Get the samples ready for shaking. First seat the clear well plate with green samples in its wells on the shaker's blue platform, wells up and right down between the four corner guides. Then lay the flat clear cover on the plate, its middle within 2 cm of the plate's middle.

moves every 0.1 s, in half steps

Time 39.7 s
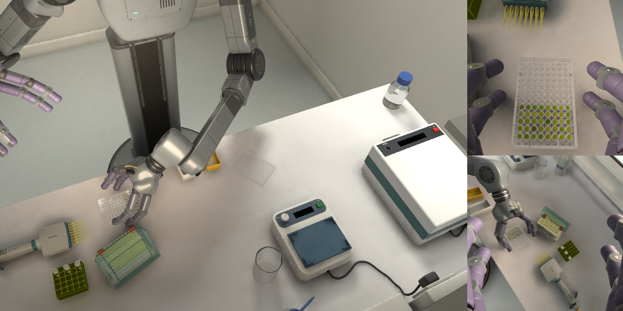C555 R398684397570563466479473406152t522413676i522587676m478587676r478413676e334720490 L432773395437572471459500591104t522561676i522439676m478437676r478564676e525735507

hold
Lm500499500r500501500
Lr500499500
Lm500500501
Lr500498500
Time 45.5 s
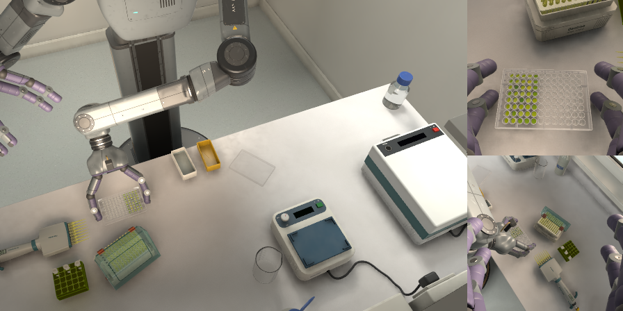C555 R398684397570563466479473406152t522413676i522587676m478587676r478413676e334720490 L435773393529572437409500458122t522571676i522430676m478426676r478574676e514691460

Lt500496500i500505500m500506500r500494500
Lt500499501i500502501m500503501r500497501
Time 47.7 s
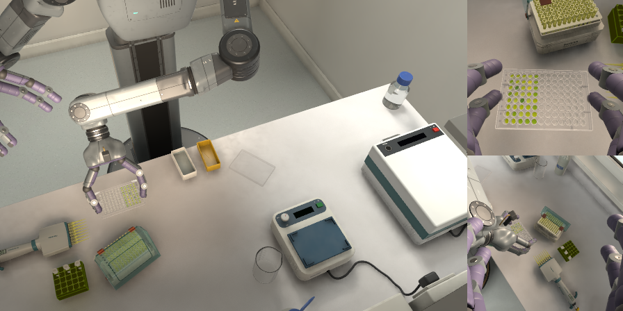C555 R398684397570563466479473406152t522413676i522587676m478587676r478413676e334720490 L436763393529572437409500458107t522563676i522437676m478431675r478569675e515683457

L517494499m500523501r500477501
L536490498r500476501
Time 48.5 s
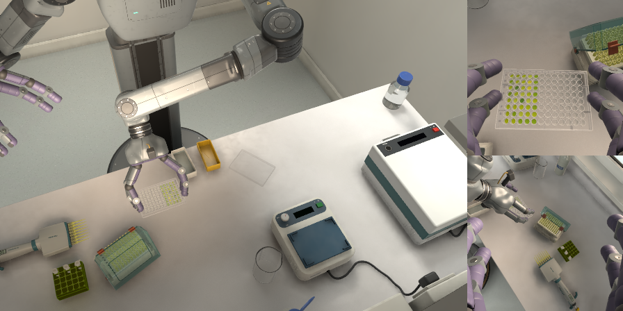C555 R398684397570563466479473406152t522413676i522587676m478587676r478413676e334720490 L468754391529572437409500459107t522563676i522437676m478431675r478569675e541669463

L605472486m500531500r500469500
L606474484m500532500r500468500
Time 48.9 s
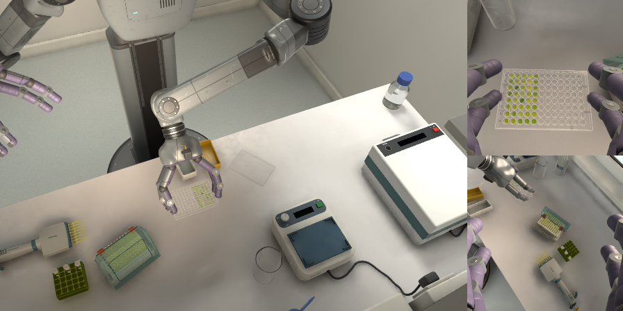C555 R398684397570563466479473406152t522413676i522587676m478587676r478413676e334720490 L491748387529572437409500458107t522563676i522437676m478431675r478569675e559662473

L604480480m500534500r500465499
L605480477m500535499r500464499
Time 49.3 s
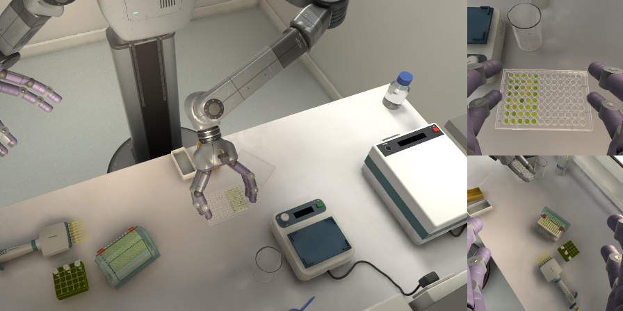C555 R398684397570563466479473406152t522413676i522587676m478587676r478413676e334720490 L514744382529572437409500458107t522563676i522437676m478431675r478569675e571658485

L606488473m500538499r500461498
L606490473m500539499r500460498e529484544
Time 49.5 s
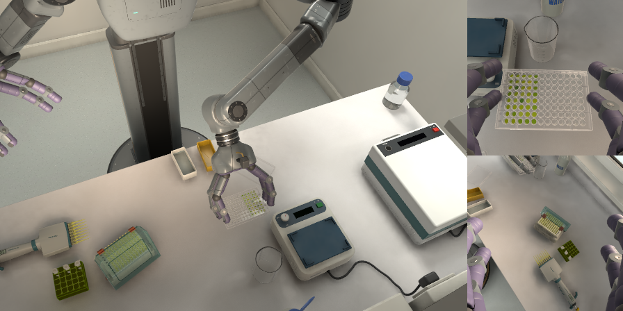C555 R398684397570563466479473406152t522413676i522587676m478587676r478413676e334720490 L526743379529572437409500458107t522563676i522437676m478431675r478569675e575657491

L606492473m500540498r500459498
L603494472m500541498
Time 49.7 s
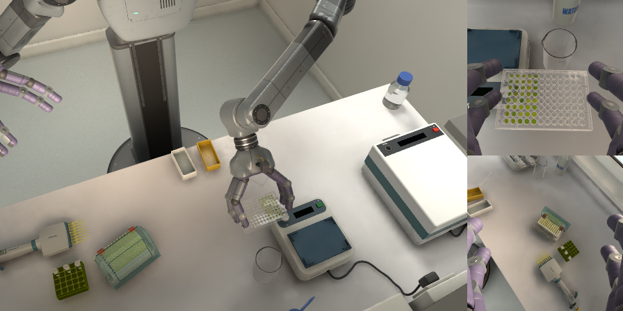C555 R398684397570563466479473406152t522413676i522587676m478587676r478413676e334720490 L538742376529572437409500458107t522563676i522437676m478431675r478568675e578656495

L604498469m500542498r500458498
L605504471m500543498r500457497e519514529
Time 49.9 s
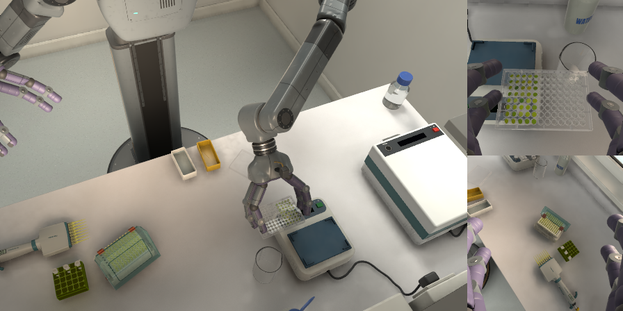C555 R398684397570563466479473406152t522413676i522587676m478587676r478413676e334720490 L549742372529572437409500458107t522563676i522437676m478431675r478568675e580656498

L605508471m500544497r500456497
L605512471m500545497r500455497
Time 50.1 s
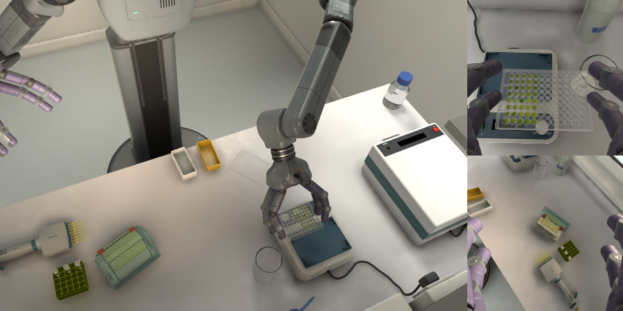C555 R398684397570563466479473406152t522413676i522587676m478587676r478413676e334720490 L561744369529572437409500458107t522563676i522437676m478431675r478568675e581658501

L600514471m500546497r500454497
L583522476r500453496
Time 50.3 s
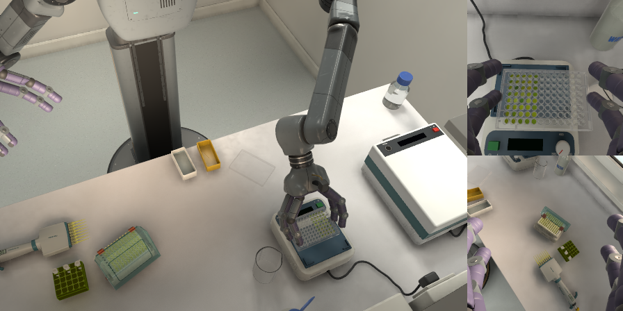C555 R398684397570563466479473406152t522413676i522587676m478587676r478413676e334720490 L572745365529572437409500458107t522563676i522437676m478431675r478568675e581659502

L557534480m500548496
L531538485r500452496
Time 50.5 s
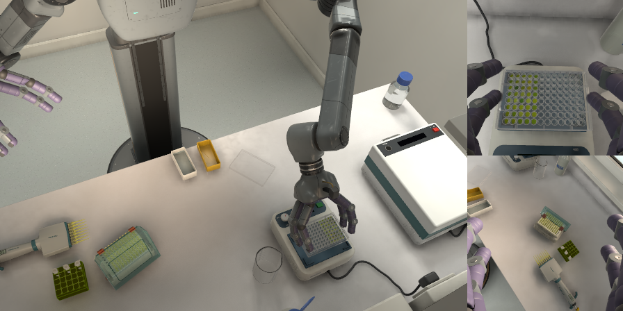C555 R398684397570563466479473406152t522413676i522587676m478587676r478413676e334720490 L576749364529572437409500458107t522563676i522437676m478431675r478568675e581661501

L511532491m500549496
L501520497m500550496r500451496
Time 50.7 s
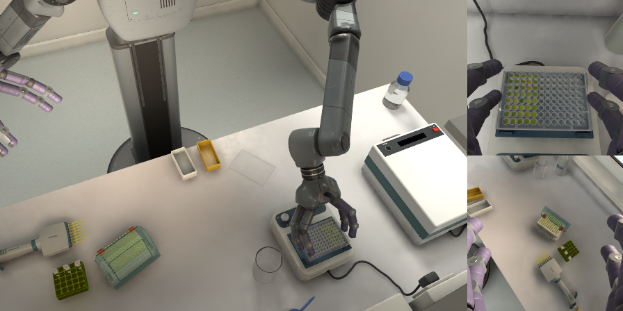C555 R398684397570563466479473406152t522413676i522587676m478587676r478413676e334720490 L578753362529572437409500458107t522563676i522437676m478431675r478568675e580663500

hold
Lr500450496
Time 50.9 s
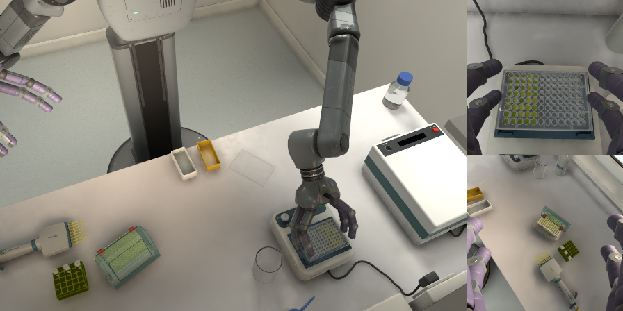C555 R398684397570563466479473406152t522413676i522587676m478587676r478413676e334720490 L578753363529572437409500458107t522563676i522437676m478432675r478568675e580663499

hold
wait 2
L498500501
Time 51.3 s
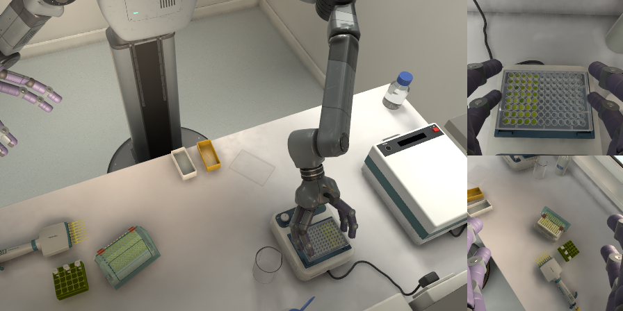C555 R398684397570563466479473406152t522413676i522587676m478587676r478413676e334720490 L578753363529572437409500458107t522563676i522437676m478432675r478568675e580663499

L496502502
L496502502
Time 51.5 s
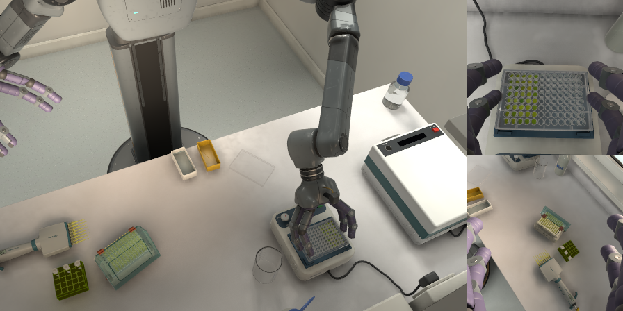C555 R398684397570563466479473406152t522413676i522587676m478587676r478413676e334720490 L578754363529572437409500458107t522563676i522437676m478432675r478568675e580663499

L498502501
L500502500
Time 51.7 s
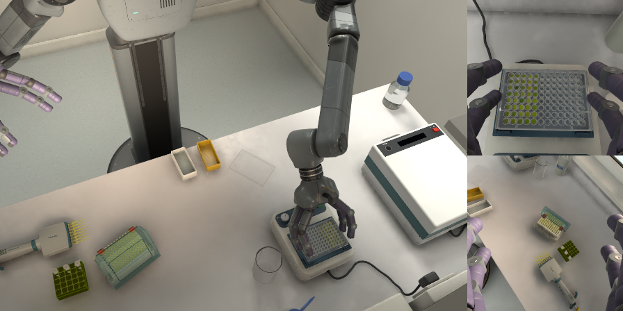C555 R398684397570563466479473406152t522413676i522587676m478587676r478413676e334720490 L577754363529572437409500458107t522563676i522437676m478432675r478568675e580664499

L500504500
hold
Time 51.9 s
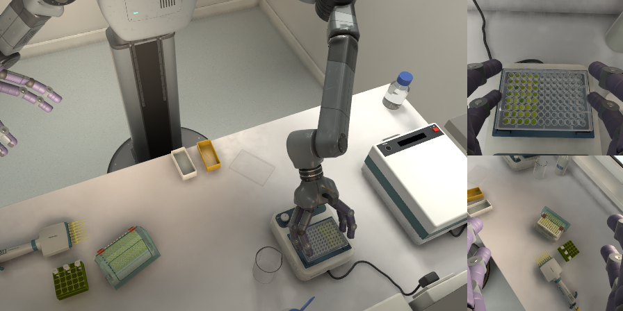C555 R398684397570563466479473406152t522413676i522587676m478587676r478413676e334720490 L577754363529572437409500458107t522563676i522437676m478432675r478568675e580664499

L500504500
L500504500
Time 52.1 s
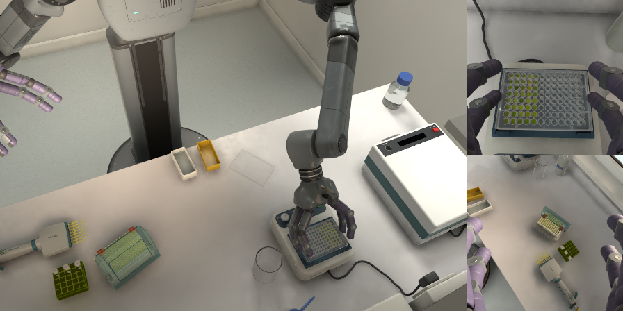C555 R398684397570563466479473406152t522413676i522587676m478587676r478413676e334720490 L577755363529572437409500458107t522563676i522437676m478432675r478568675e580664499

L499506503
L500506500
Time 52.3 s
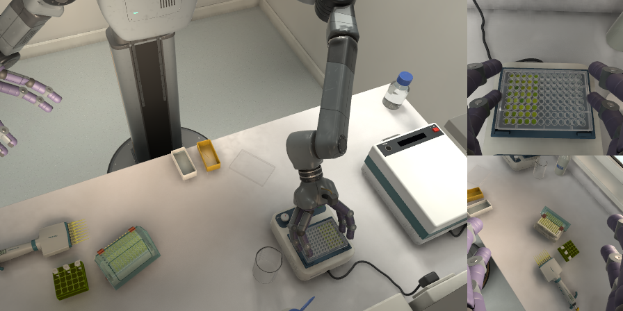C555 R398684397570563466479473406152t522413676i522587676m478587676r478413676e334720490 L577755363529572437409500458107t522563676i522437676m478432675r478568675e580664499

L500506500t500506500i500494500m500545498r500455498
Lm500544499r500456499
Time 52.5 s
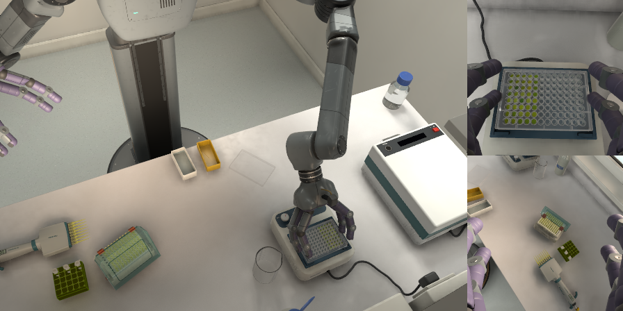C555 R398684397570563466479473406152t522413676i522587676m478587676r478413676e334720490 L577756363529572437409500458110t522564676i522436676m478432675r478568675e580665499

Lt500505500i500495500
hold
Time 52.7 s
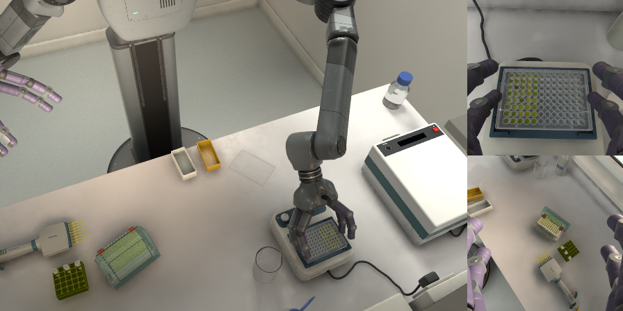C555 R398684397570563466479473406152t522413676i522587676m478587676r478413676e334720490 L577756363529572437409500458119t522569676i522431676m478431676r478568676e580665499

Lr500457499
Lm500543499
Lt500503500i500497500m500541500r500459500
Lt500504500i500495500m500538501r500461501
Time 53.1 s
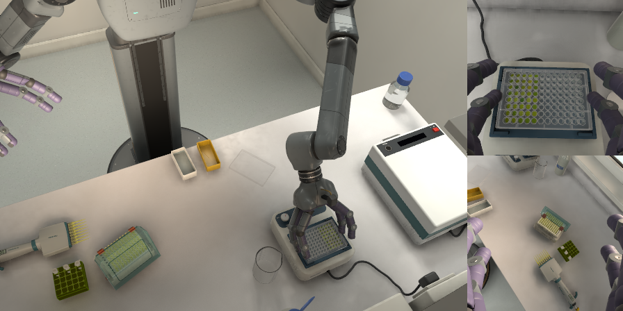C555 R398684397570563466479473406152t522413676i522587676m478587676r478413676e334720490 L577756363529572437409500458122t522571676i522430676m478432677r478569677e580665499

Lt500504500i500496500m500537501r500462501
Lr500463501
Lm500536500r500464500
Lm500535500r500465500
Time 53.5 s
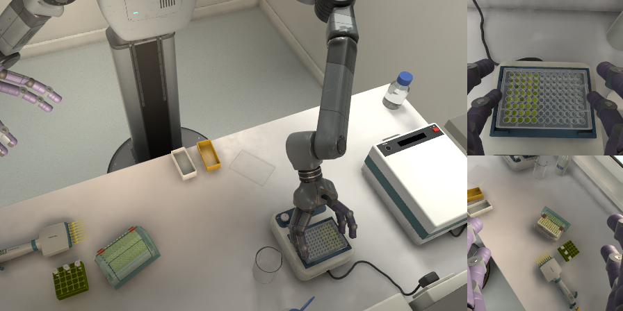C555 R398684397570563466479473406152t522413676i522587676m478587676r478413676e334720490 L577756363529572437409500458129t522574676i522426676m478431677r478569677e580665499

Lt500503500i500497500m500531501r500469501
Lm500529502r500471502
Li500497500m500528502r500472502
Lm500526502r500474502
Lm500525502r500475502
Lm500523502r500477502
Lm500522502r500478502
Lm500520502r500480502
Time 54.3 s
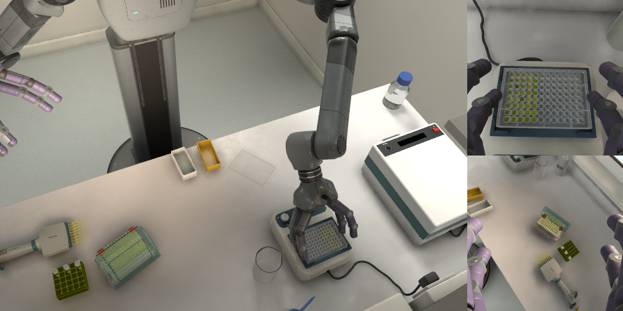C555 R398684397570563466479473406152t522413676i522587676m478587676r478413676e334720490 L577756363529572437409500458135t522577676i522423676m478431678r478569678e580665499

Lt500502500i500498500m500517502r500483502
Lt500506500i500494500m500511503r500489503
Lm500508503r500492503
